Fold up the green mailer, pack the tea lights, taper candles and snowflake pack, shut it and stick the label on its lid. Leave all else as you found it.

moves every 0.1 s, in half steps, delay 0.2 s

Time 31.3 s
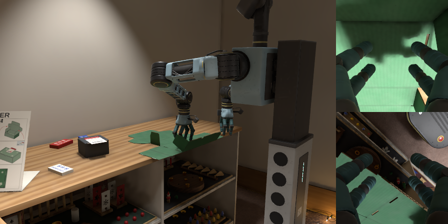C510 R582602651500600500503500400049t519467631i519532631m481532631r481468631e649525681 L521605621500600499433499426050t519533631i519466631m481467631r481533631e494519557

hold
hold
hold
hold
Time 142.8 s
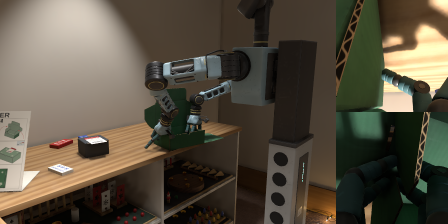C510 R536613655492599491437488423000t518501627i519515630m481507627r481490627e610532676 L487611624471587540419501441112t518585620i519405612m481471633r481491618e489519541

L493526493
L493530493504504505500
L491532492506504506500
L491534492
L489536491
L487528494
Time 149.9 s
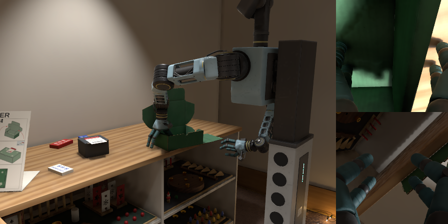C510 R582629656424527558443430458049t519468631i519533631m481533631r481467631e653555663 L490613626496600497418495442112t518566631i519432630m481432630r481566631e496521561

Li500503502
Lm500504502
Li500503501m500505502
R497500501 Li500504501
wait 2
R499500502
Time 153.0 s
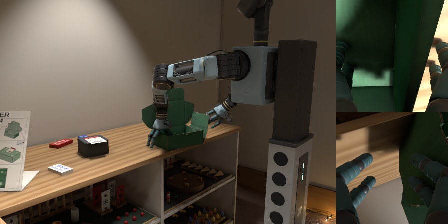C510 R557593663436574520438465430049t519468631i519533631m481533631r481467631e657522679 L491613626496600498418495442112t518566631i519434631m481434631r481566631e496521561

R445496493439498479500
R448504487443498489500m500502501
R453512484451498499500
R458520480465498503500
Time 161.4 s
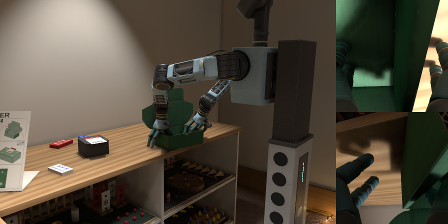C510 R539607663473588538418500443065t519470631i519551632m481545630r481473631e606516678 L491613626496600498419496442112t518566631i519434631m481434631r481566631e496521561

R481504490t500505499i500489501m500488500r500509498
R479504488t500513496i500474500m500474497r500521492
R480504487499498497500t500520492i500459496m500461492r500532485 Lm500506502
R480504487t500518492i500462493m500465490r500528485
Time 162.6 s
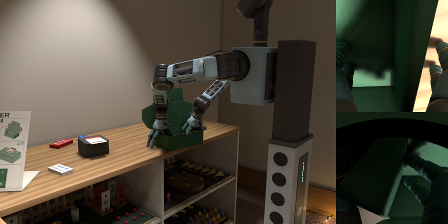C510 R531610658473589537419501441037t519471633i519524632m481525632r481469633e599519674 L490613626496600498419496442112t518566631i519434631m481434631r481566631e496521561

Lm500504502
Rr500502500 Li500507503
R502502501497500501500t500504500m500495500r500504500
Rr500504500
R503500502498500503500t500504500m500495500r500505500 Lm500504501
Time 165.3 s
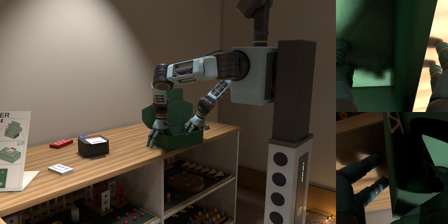C510 R534610660464588530420488441023t519474631i519514627m481513628r481488628e606519678 L490613626496600498419496442112t518566631i519434631m481434631r481566631e496521561

Rt500473495i500515502m500512502r500502502 Lm500502502
Rt500474492i500515501r500502502
Rt500479491i500515500m500505502
Rt500485493i500515499r500501501
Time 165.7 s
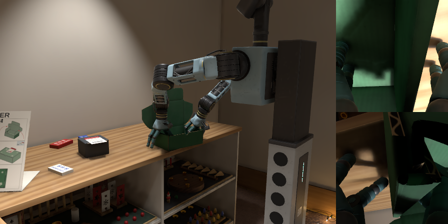C510 R534610660464588530420488441074t519440630i519531631m481523628r481487629e607519678 L490613626496600498419496442112t518566631i519434631m481434631r481566631e496521561

Rt500490496i500515498
Rt500493497i500515497r500502501
Rt500493497i500515497r500503501 Lm500503500
Rt500493496i500515496r500503501
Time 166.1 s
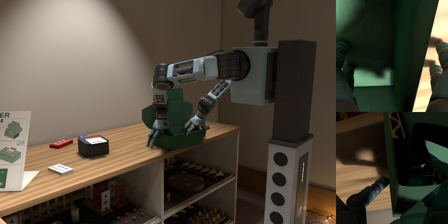C510 R534610660464588530420488441112t519418621i519548631m481528630r481488630e607519678 L490613626496600498419496442112t518566631i519434631m481434632r481566631e496521560

R504500501502500497500i500513496r500503500
R506498502505500496500i500511496r500503499 Li500506503
R509498504507500493500i500509497r500502497
R511496505509500494500i500507498r500500498
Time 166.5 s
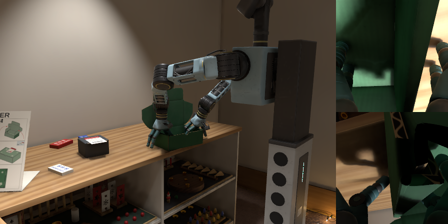C510 R534610660465588531420488441112t519409616i519565627m481528630r481490632e606519678 L490613626496600498419496442112t518566631i519434631m481434631r481566631e496521561

R514496504510500492500i500505498r500498499
R516496505510500492500i500505498r500498501e486488496
R513496506507502493500i500504499e486488496
R509496504506502494500t500499499r500499501e492494497
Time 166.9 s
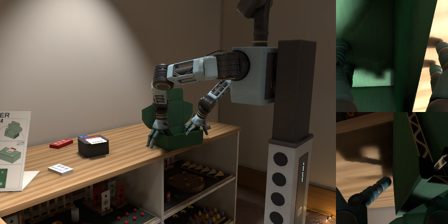C510 R536609661468588535420494441112t519409616i519574624m481528630r481491630e606518678 L490613626496600498419496442112t518566631i519434631m481434631r481566631e496521561

Ri500503499m500500501
Ri500504499
Ri500504498m500498501
Ri500504498m500497500
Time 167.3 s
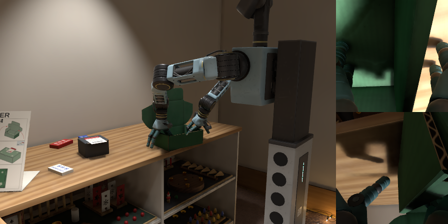C510 R538609661471588539419500441112t519408615i519579623m481529631r481489631e604517677 L490613626497600497419496442112t518566631i519434631m481434631r481566631e496521561

Ri500505497m500496500
Rm500495499 Li500507502
Ri500504498 Lm500502502
R502502501i500504498m500495498
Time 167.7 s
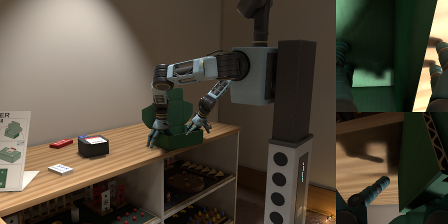C510 R538609661471588539419500441112t519408615i519585620m481529632r481489631e604517677 L490613626496600497419496442112t518566631i519434631m481434631r481566631e496521561

R502506501i500504497
R503512502502500501500i500504496m500496498 Lm500503501
R503516502i500503497
R505520503503500502500m500497499
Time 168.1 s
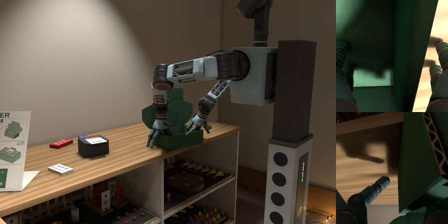C510 R538609661471587539419500441112t519408615i519589617m481528631r481489631e604517677 L490613626496600498419496442112t518566631i519434631m481433631r481566631e496521560

R505522503m500497500
R506524502503500502500i500500501m500497501
R507528504i500497503m500497502
R508530506503500502500i500497503
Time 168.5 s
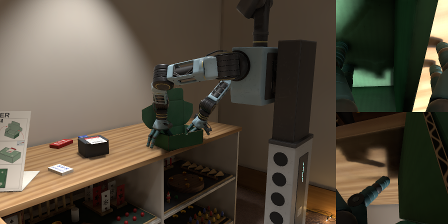C510 R538611661470587540419500441112t519408615i519591616m481528630r481489631e604519677 L490613626496600498419496442112t518566631i519434631m481433631r481566631e496521561

R507526507505498503500i500500501m500499502 Lm500505502
R507524504507498504500i500504497m500500501
R506528506508498506500i500506494m500501499 Li500509503m500506502
R504530508509498508500
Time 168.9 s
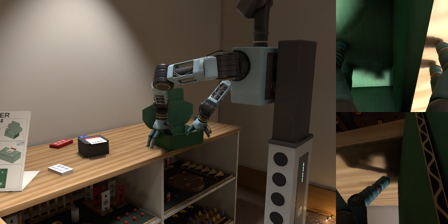C510 R538614661471586541419500442112t519408615i519590617m481527633r481489631e603521676 L491613626496600498419495442112t518566631i519432630m481432630r481566631e496521561

R504528508512498508500i500503497e508534496 Li500510504m500507502
R505528511i500502498e511540495
R505526511513498506500t499501500e508534496 Li500510504m500507503
Rt499502501e502524494
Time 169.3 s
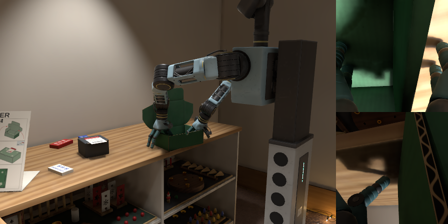C510 R538615661469586542419499442112t519407615i519595613m481528631r481489631e603522676 L491613626496600498419495442112t518566631i519432630m481433630r481566631e497521561

R506526509t499504502m500501499 Li500511504m500507503
Rt499503502
Rt500499500
Rt501496498 Lm500508503
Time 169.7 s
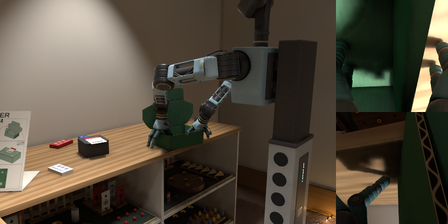C510 R538615661469585542419500442112t518410616i519595612m481528631r481489631e605524676 L491613626496600498419495442112t518566631i519433631m481433631r481566631e497521561

Li500511504
hold
R506522509t501518512i500471519m500504501r500484501 L499514497t500494500i500511502m500510501r500495500
R506514509t500539517r500478501 L499502497i500507501m500507501
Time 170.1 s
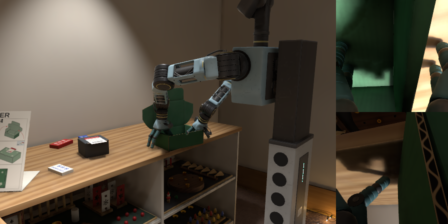C510 R538615661469585542419500442112t518407614i519596612m481529630r481489631e605524676 L491613626496600498419495442112t518566631i519433631m481433631r481566631e497521561

R506504509r500481500 L499490494t500495500m500506501r500495500
R504484508 L498478492497500505500t500495500i500508501m500508501r500495500
R501462506t502529509i500474516 L498472492500500500500t500495500i500507501r500495500
R498438503t502524506 L499476487503498495500t500495500i500505500m500505500r500495500
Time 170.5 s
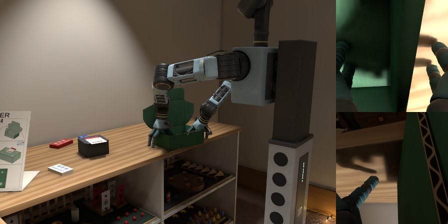C510 R539614662469584545419501442112t516424624i519592615m481532631r481470632e605524676 L491612625495600496419493442107t518560631i519437631m481437631r481561631e497521561

R502416501t501516502e516454515 L499482483506498492500t500495500i500505500m500505500r500496500
R510406499t501512500e520442518 L502488482506498492500t500495500i500504500m500505500r500496500
R521408504t500511500 L504492486504498493500t500495500i500505500m500505500r500496500e493492486
R537418513502500501500t500511500 L503496492t500495500i500504500m500505500r500496500
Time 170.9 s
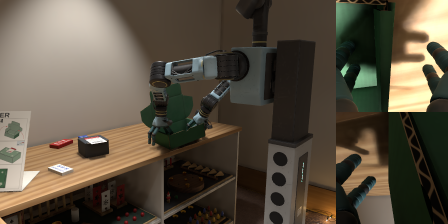C510 R538603663467583545419500441101t518453632i519571629m481532631r481467631e608519678 L490609624498600498419497441093t518553631i519444631m481444631r481555631e494518557

R550430519t500501499i500492502m500496499r500504499 Lt500495500i500504500m500505500r500496500
R548450518t500506499i500481504m500486497r500514497 Lt500495500i500501500m500501500r500496500
R537466513t500513498i500469504m500472492r500528492 Lt500495500i500505502m500506502r500496500
R526478508t500519496i500465501m500469489r500531489 Lt500495500r500496500
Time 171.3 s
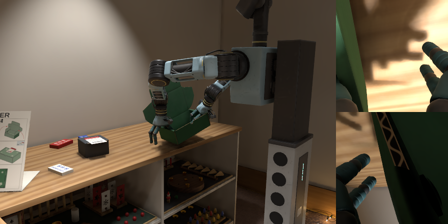C510 R543591665467582547419501441086t518463631i519565631m481532631r481468631e614510682 L492607623501600501419501441092t518548631i519440629m481439629r481551631e493516555

Rt500513497i500474500m500479492r500521492 Lt500495500i500510504m500510504r500496500
Rt500492502i500487495m500524505r500476505 Lt500495500i500510504r500496500
Ri500487494m500529504r500471505 Lt500495500m500512505r500495500
R517496504i500487494m500531504r500471505 Lt500495500m500512505r500495500
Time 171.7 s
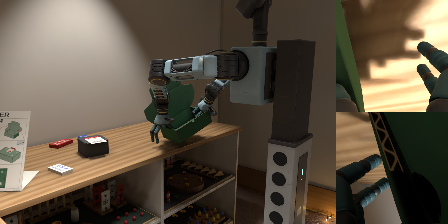C510 R546587666471581551417505445046t518480628i519542635m481512627r481489626e614508682 L493606624499600500419499442093t518541631i519432627m481431626r481546631e493516556

Ri500490496m500510501r500489502 Lt500495500m500511505r500495500
Rm500499500r500500501 Lt500495500r500495500
Rm500494500r500504500 Lt500495500r500495500
Lt500495500m500511505r500495500
